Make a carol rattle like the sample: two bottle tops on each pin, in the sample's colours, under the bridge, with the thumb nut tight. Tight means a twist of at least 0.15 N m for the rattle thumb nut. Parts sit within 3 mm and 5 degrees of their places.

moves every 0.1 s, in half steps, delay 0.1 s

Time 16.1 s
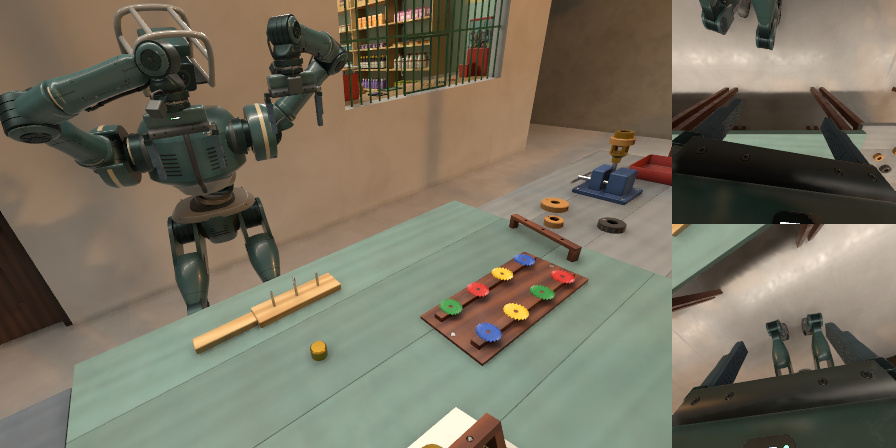C529 R422554419500600501405500468110e348517420 L474544466500600499595500532110e500507535

hold
B502501500
B509505502
B518511503
B527517505
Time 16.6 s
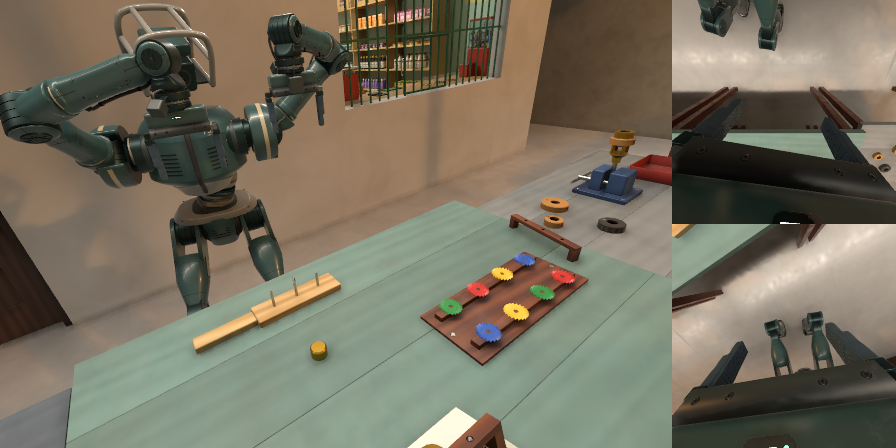C529 R424554417500600500405500468110e350517419 L476544465500600499595500532110e501507534

B535522506
B542526507
B548529508
B553532509
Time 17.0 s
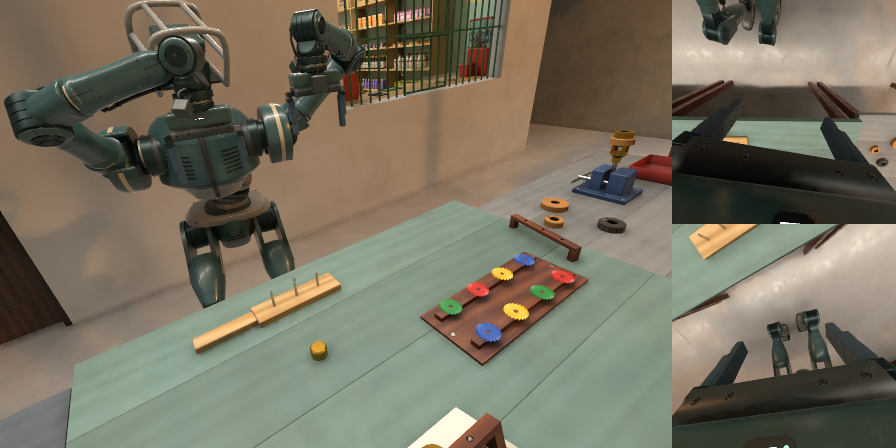C529 R440554406500600501406500466110e364517408 L491544455500600499594500534110e513507526

B557535510
B559536511
B559536511
B558536510
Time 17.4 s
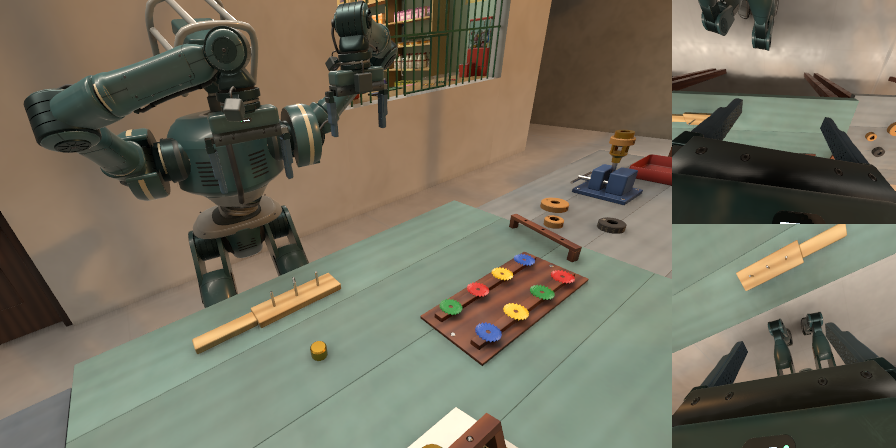C529 R465554390500600501407500463110e388517390 L515544440500600499593500537110e534507512

B556535509
B552532509
B547529509
B541525508
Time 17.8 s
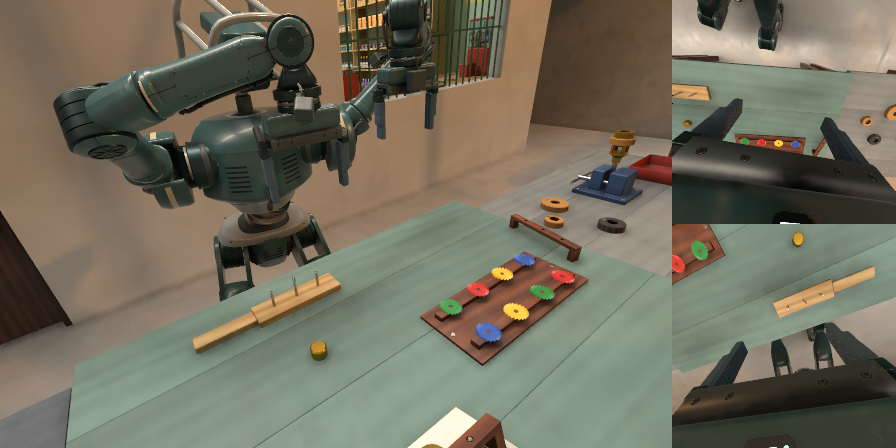C529 R490554375499600501408500461110e414517372 L539544426500600499592501540110e556507498

B534521506
B526516504
B518511503
B509505502
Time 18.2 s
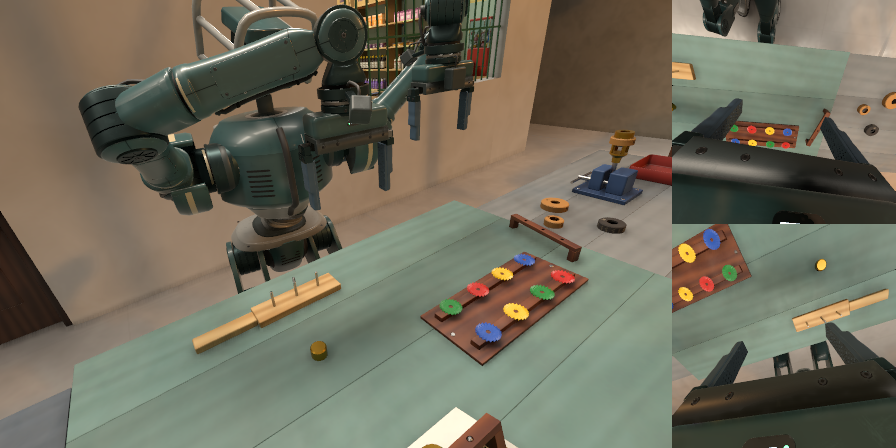C529 R504554366499600501409500459110e430517361 L552544418500600499591501541110e570507490

hold
hold
hold
hold
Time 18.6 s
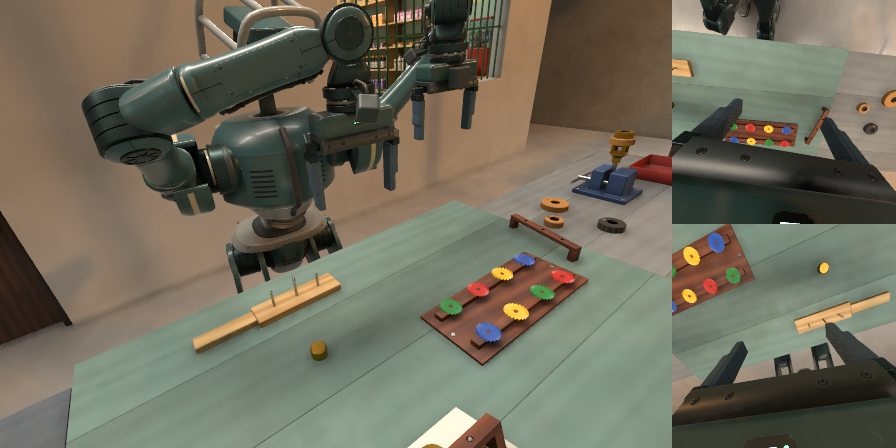C529 R505554366500600501409500459110e433517360 L553544418500600499591500541110e572507489

R487502496
R469504492
R439508483
R416512475
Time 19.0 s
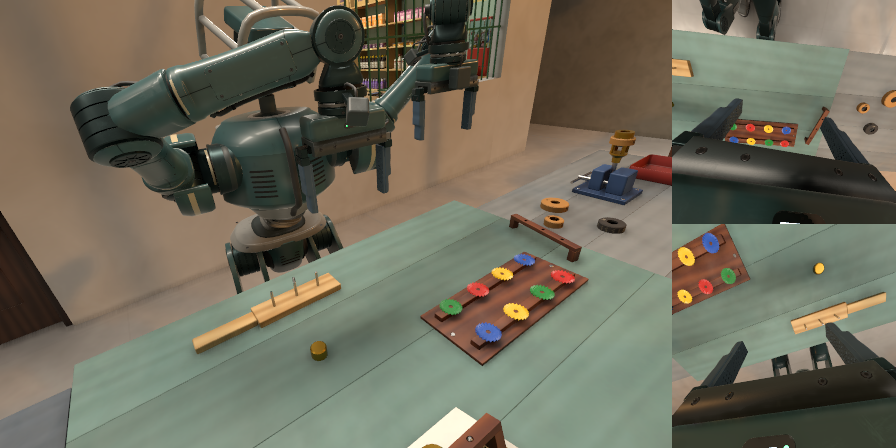C529 R501555365500600500409500459110e430518359 L553544418500600499591500541110e572507489

R393516470
R382518468e382520485
R376518465
R375518466
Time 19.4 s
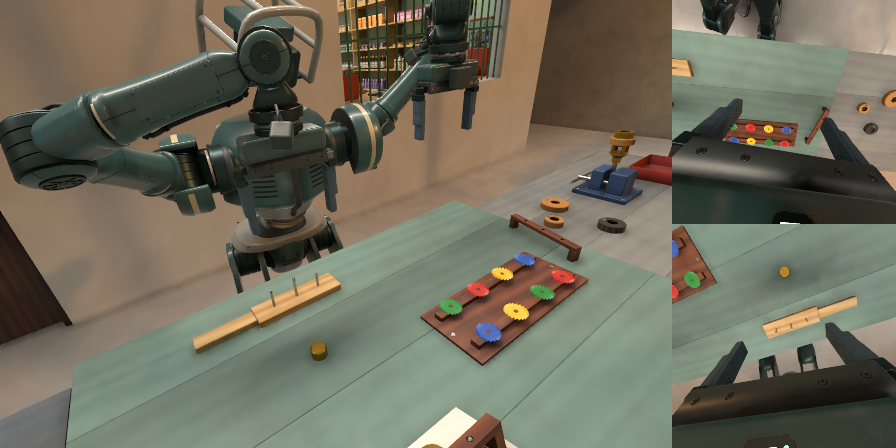C529 R478558358500600500409500459110e408522354 L553544418500600499591501541110e572507489

R377518466e379522520
R377516466e381518533
R376516468e388528537
R376518465499500501500
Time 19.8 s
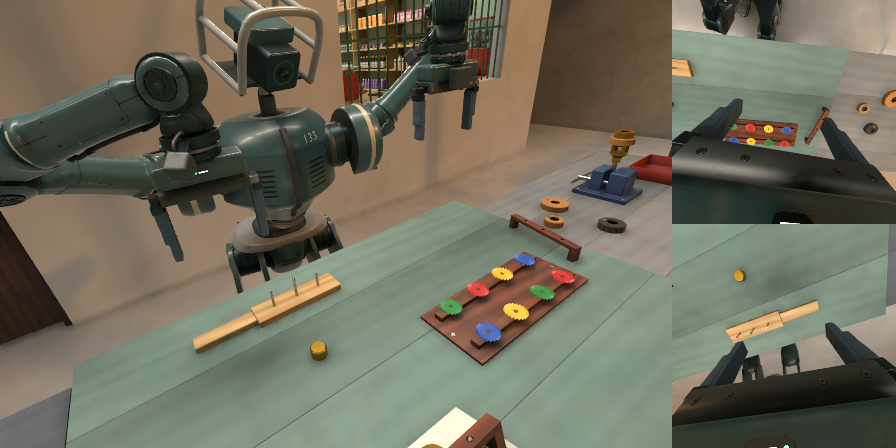C529 R452562351500600501409501459110e383527357 L553544418500600499591501541110e572507489

R376518465
R377518466
R387516470
R402514473
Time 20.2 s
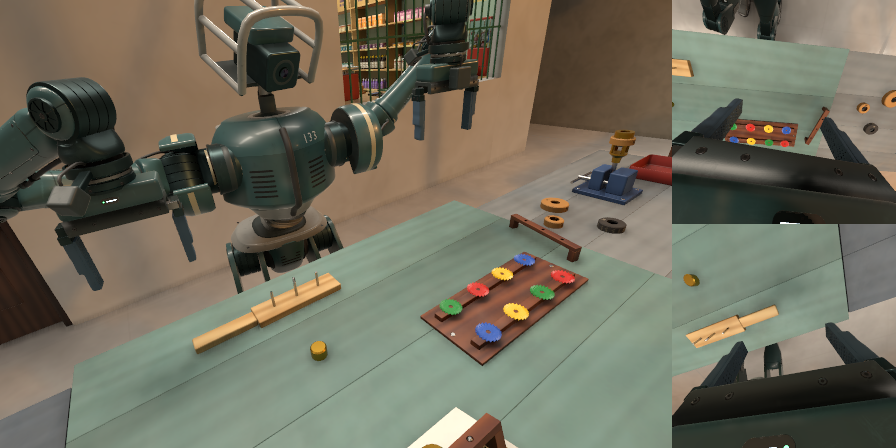C529 R426566343500600500409500459110e362537366 L553544418500600499591501541110e572507489

R432510479
R457506487
R481502493
R494500497
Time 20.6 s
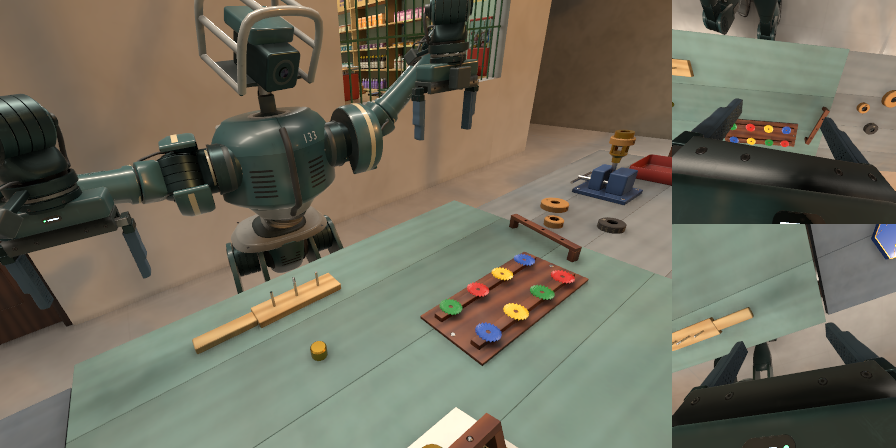C529 R413567340500600500409500459110e353544373 L553544418500600499591501541110e572507489

hold
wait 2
L500500500497496503500
L500502500496492507500
L501504501493486513500e507514515
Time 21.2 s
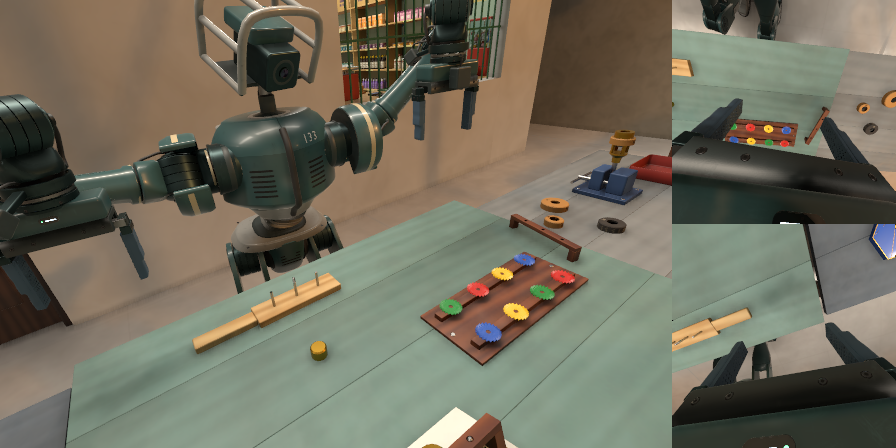C529 R413567339500600500409500459110e353544373 L553544418499600499591501542110e572507490

L503506500491480519500
L501506499489474526500e512528528
L500508494488470533500e512536531
L498506493485466539500e515544534
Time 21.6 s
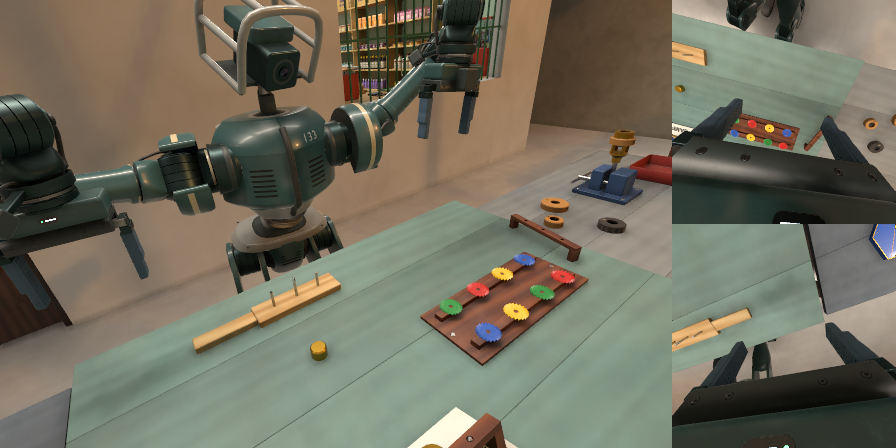C529 R413567339500600500409500459110e353544373 L554545418486599492583516554110e574512494

L497504489486462544500
L495502485487460551500e523562531
L491500478489458558500e522568526
L488496472490458565500e522576521
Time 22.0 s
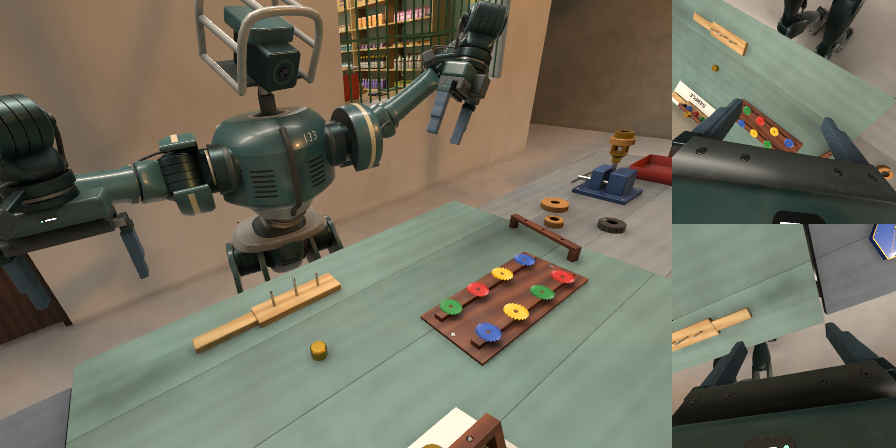C529 R413567339500600500409500459110e353544373 L553546416460588475556545570110e578523500

L486492468495462572500e526586511
L486486462501466578500e528592496
L483482457508470579500e528592482
L485484452513476579500e528592471
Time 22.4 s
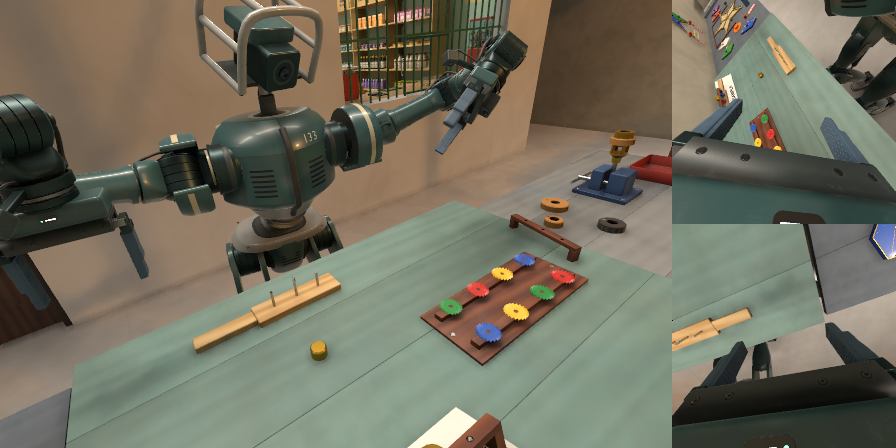C529 R413567339500600500409500459110e353544373 L551544409431558456504564577110e584540503

Re499496504 L486490448520486574500e526594453
L484500444526494563500e524590434
L477516440530504547500e519578419
L473532438533510529500e513568405
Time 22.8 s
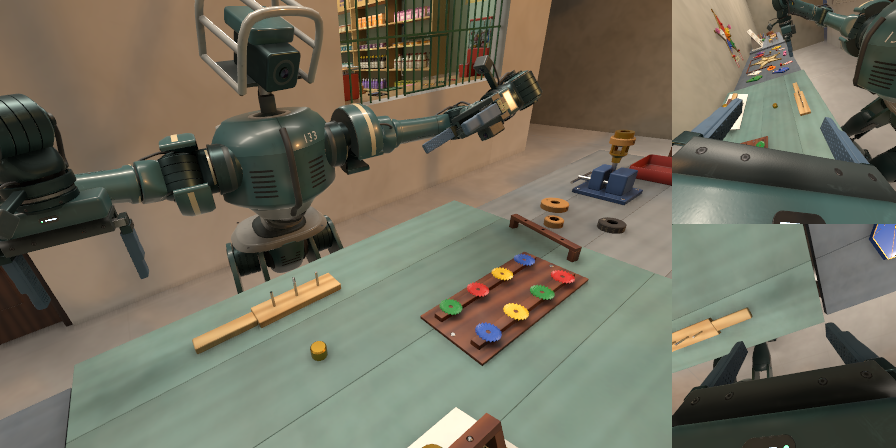C529 R413567339500600500409500459110e353543373 L548542398415522452465544583110e589560493

L466544437536514512500e509550392
L459554436537516496500
L452562435539516482500
L450566436540514469500
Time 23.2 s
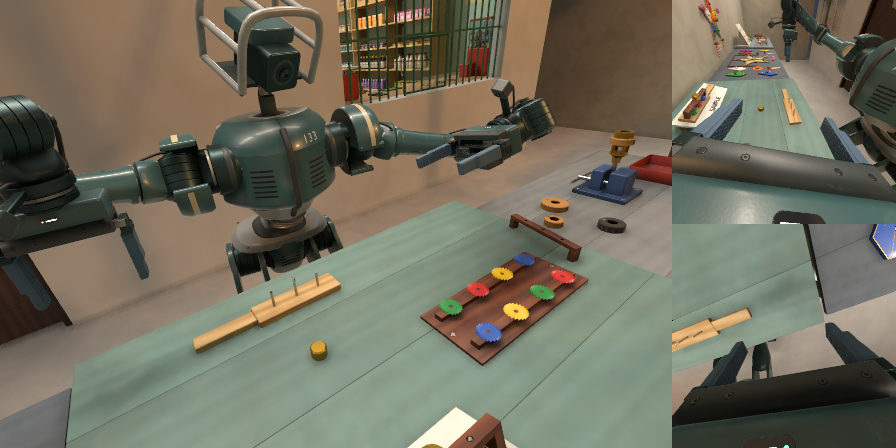C529 R413567339500600500409500459110e353543373 L541551385409522466469516594110e591572471

L455568438540512458500
L463566443538506448500
L477560448534500441500
L495550453530496437500
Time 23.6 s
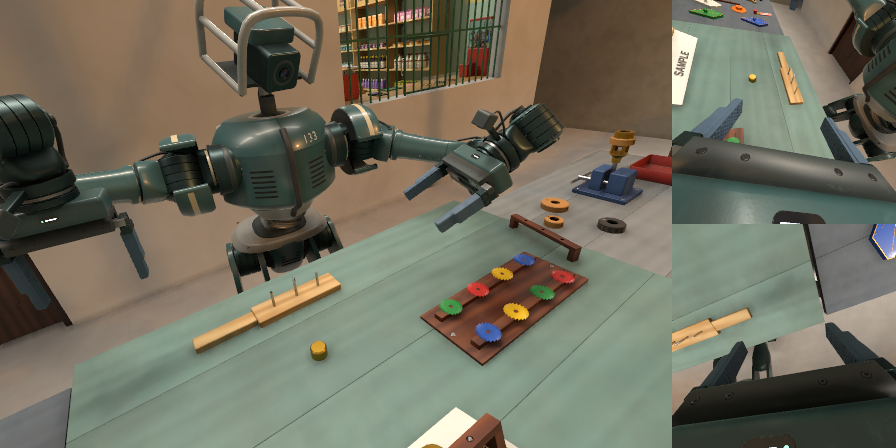C529 R413567339500600500409500459110e353543373 L531566371417554485479494598110e587569446

L509538459525492436500
L519526463520486436500
L527512468515484437500e465452444
L530500474513482443500e466452454
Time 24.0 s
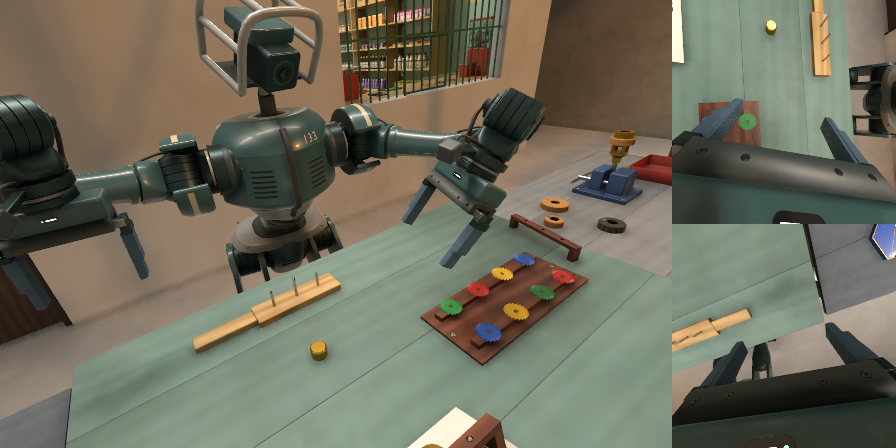C529 R413567339500600500409500459110e353543373 L532574362451587496469486594110e581558429

L529492478509482450500e469456463
L526488481505484457500
L522486485502486466500
L518486490501490473500
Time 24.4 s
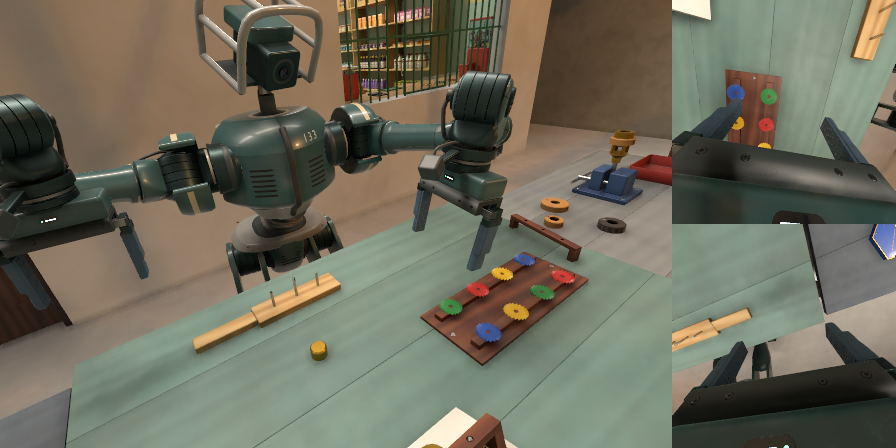C529 R413567339500600500409500459110e352543373 L538573357486599500453494588110e574548420

L513490495501494482500
L506494497500496492500
hold
hold
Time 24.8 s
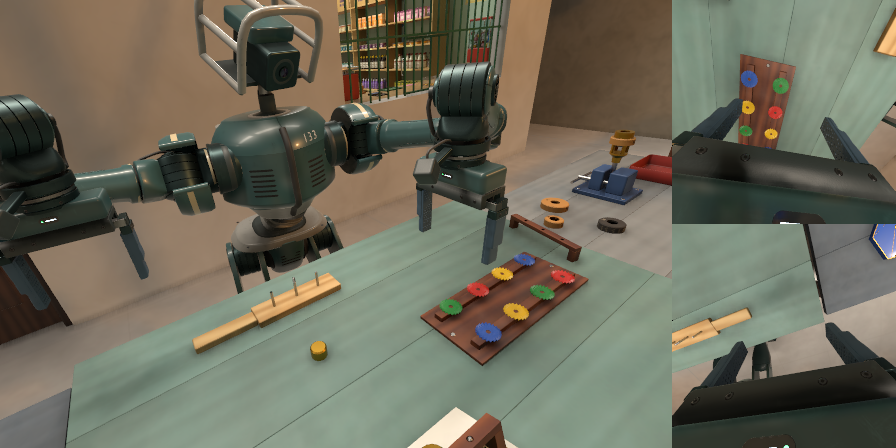C529 R413567339500600500409500459110e352543373 L541571356500600500448500585110e571544418

hold
L500516500500500500460e503498503
L500534500500500500460e509496511
L500556503500502500460e513498515
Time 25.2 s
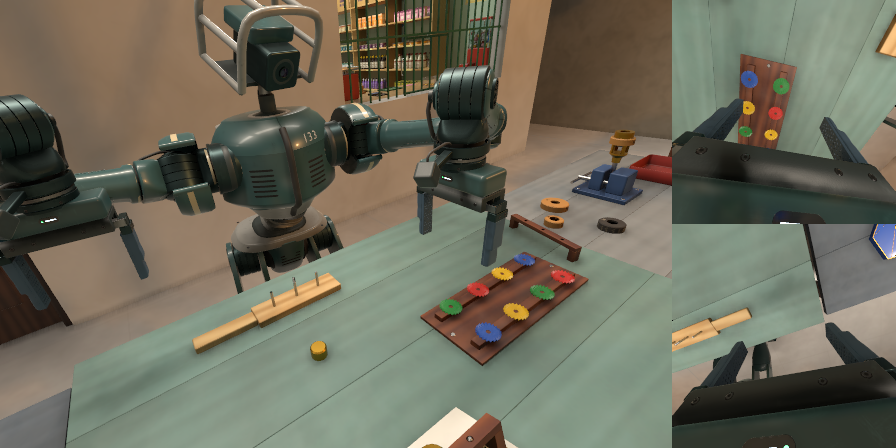C529 R413567339500600500409500459110e352543373 L541573356500600500447500585103e572544419

L499570501500502500460e513512512
L499564501501500501460e509520505
L500544500501500501467
L500522500
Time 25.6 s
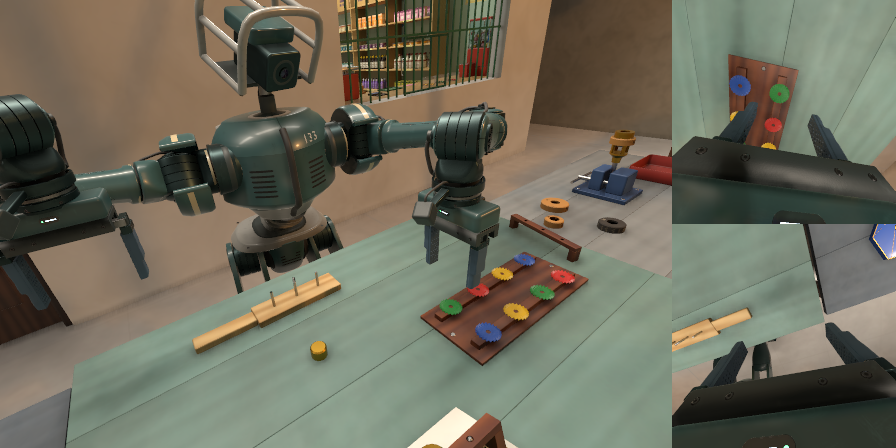C529 R413567339500600500409500459110e353543373 L541586356500600500448500585067e574546421

hold
hold
hold
L500512494
L498528490
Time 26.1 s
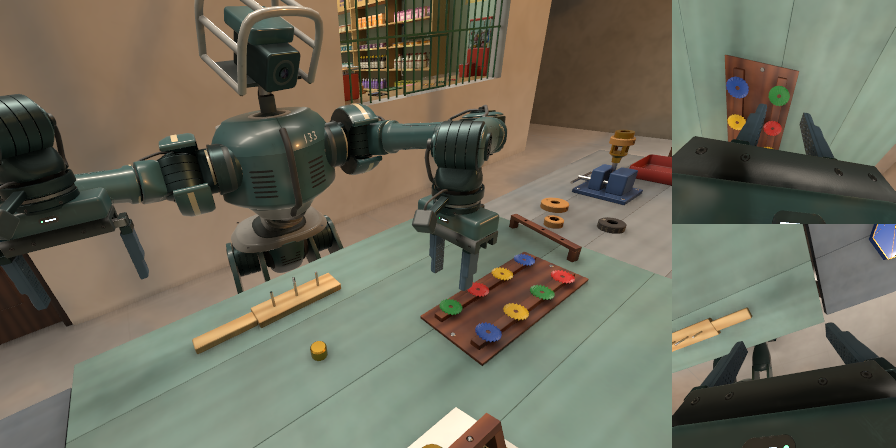C529 R413567339500600500409500459110e353543373 L541588356500600500448500585048e574547421

L498548487
L500558486
L498548490
L498532496
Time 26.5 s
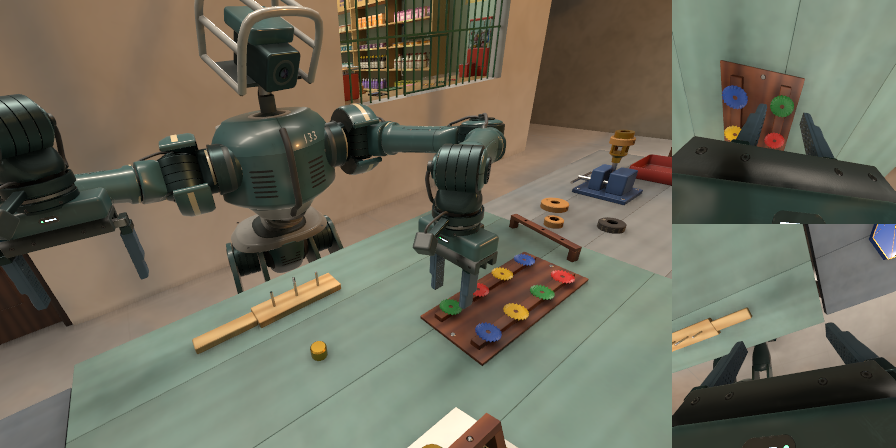C529 R413567339500600500409500459110e353543373 L540596353500600501448500585048e574552420

L500514500
hold
L500500500
hold
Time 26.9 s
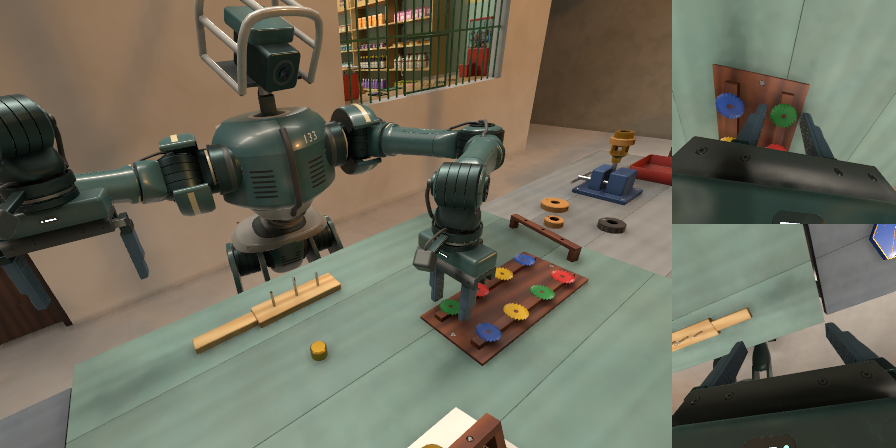C529 R413567339500600500409500459110e353543373 L540601353500600500448500585048e573554420

L500500500499500501482
hold
L500500500500500500500
hold
L500498500
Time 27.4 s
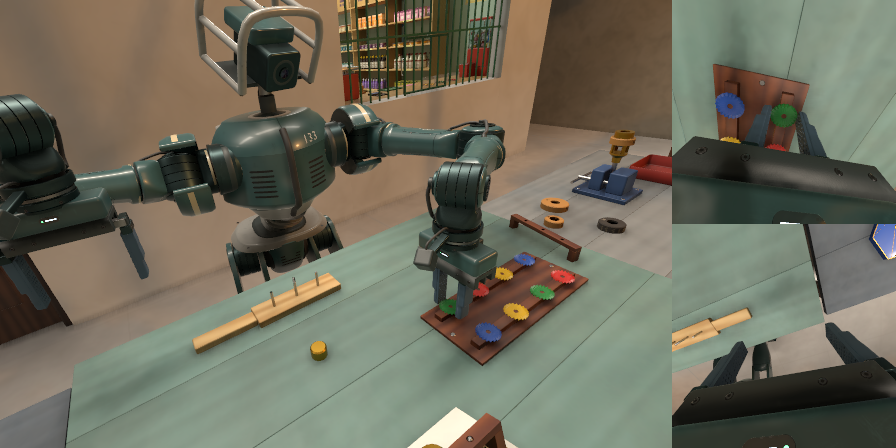C529 R413567339500600500409500459110e353543373 L540601353500600500448500585035e574554420

L500488500500500500494
L500472500
L496448502
L483430506
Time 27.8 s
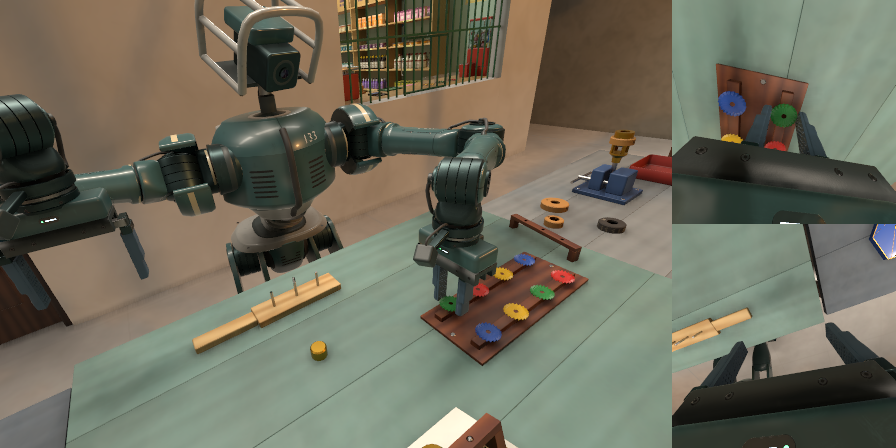C529 R413567339500600500409500459110e353543373 L540598353500600500448500585035e574552420

L451432520
L417448535
L396470542
L389484544
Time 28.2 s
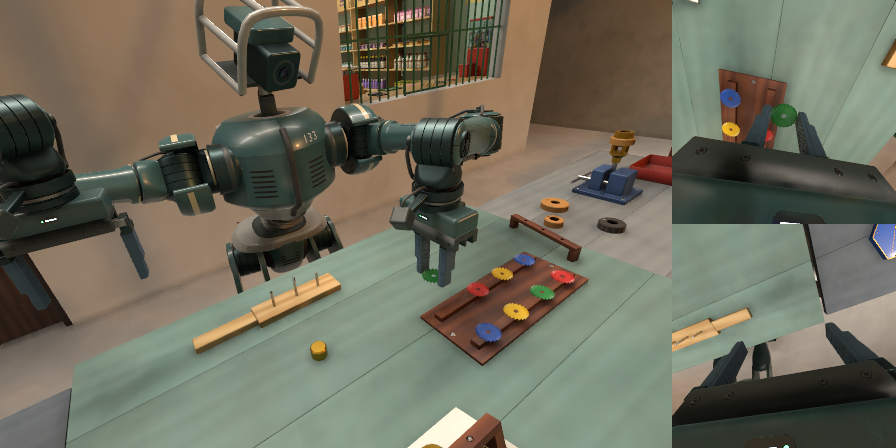C529 R413567339500600500409500459110e353543373 L531585357500600500448500585035e571546418

L388494545
L389496547500500500500
L391498545
L392500544
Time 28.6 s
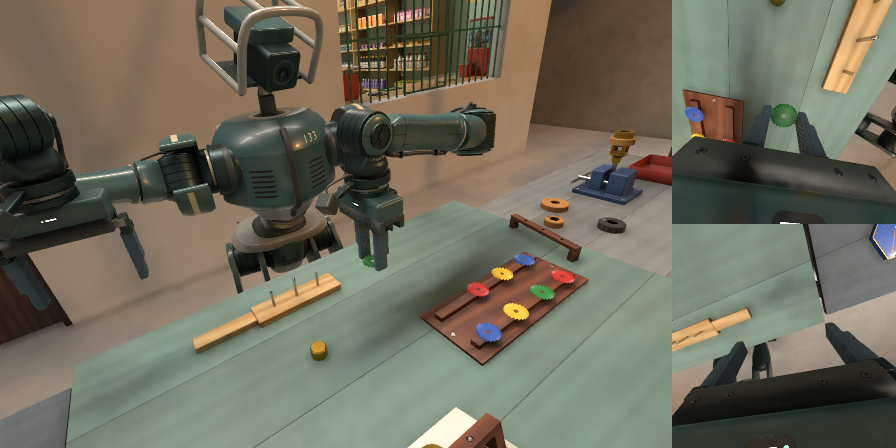C529 R413567339500600500409500459110e353543373 L507582366500600500448500585035e564544412

L402508539e448486467
L419514533
L447516521
L471518511
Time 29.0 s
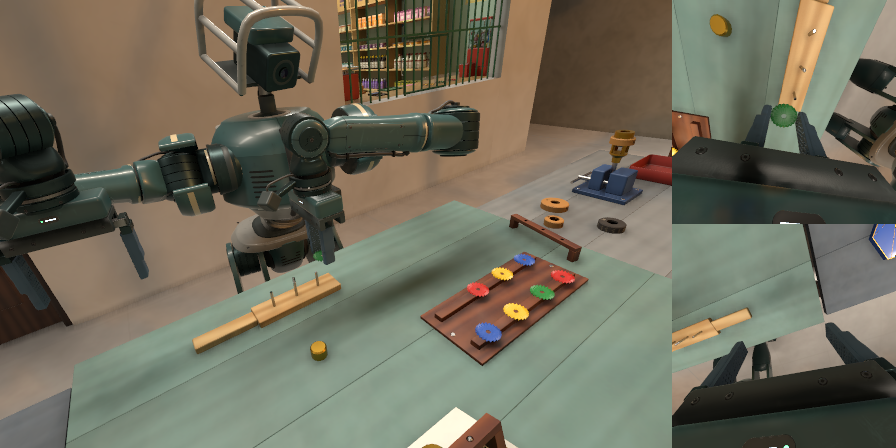C529 R413567339500600500409500459110e353543373 L486584374500600500448500585035e554541405

L489512503
hold
L500500500
hold
L501502501
L503510500500498500500
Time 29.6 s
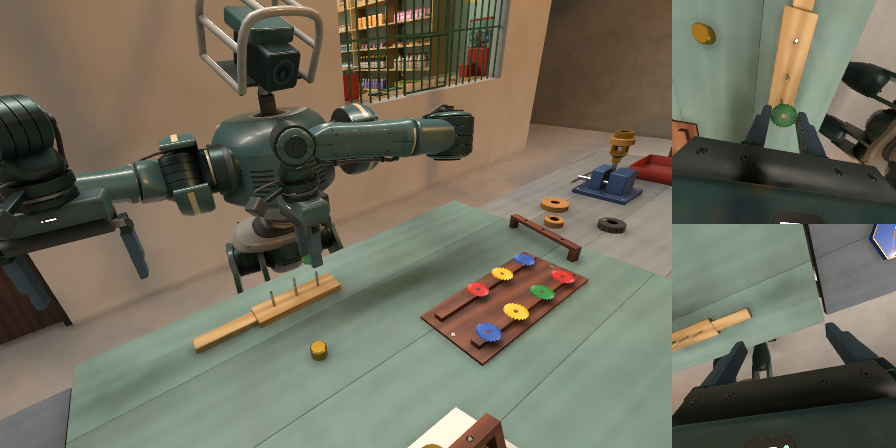C529 R413567339500600500409500459110e353543373 L482586376500600500448500585035e551542403

L504520498
L504528498
L504530498
L504530498
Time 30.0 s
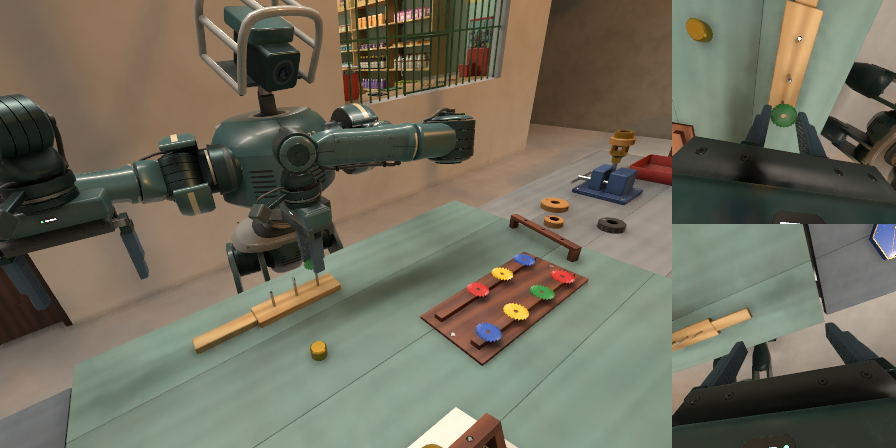C529 R413567339500600500409500459110e353543373 L483590376500600500447500585035e552544403

L503528500
L500528500
L500526500
L499524501
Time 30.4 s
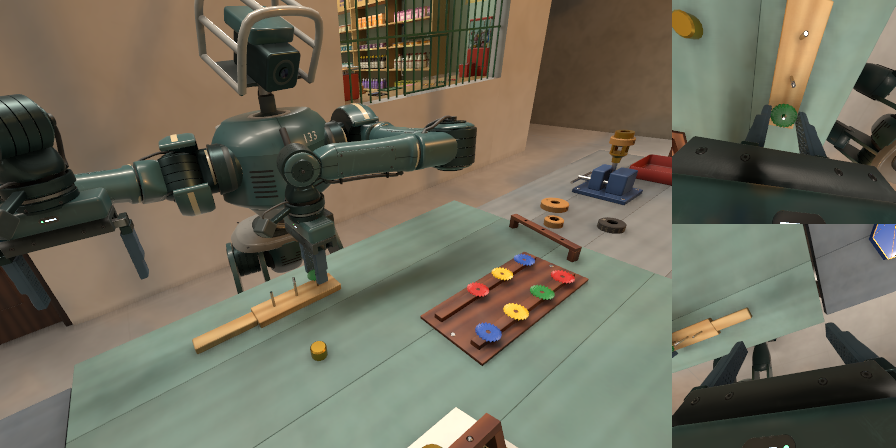C529 R413567339500600500409500459110e353543373 L483596375500600500447500585035e553547403

L500520500
L500512500
hold
hold
